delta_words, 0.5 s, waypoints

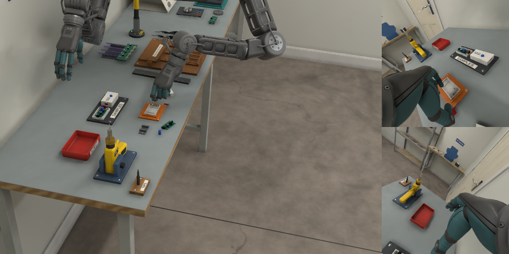R -344 831 1492, 0 100 0, -22 0 -98, 96, tips 15 -12 123, 21 106 124, 4 106 125, -13 107 122. L -66 1015 1638, -6 98 20, 52 -14 84, 29, tips 17 -16 108, 16 -77 109, 6 -44 75, -10 -40 66. Base. Camera 1869, 2 57 82, 100 -4 0

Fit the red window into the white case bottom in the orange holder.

R right 0 tipaway 0 L right 9 away 5 tipnear 8 cw 52 tipleft 1 close 14t501489499i501511499m500500499r500501500 B500500500
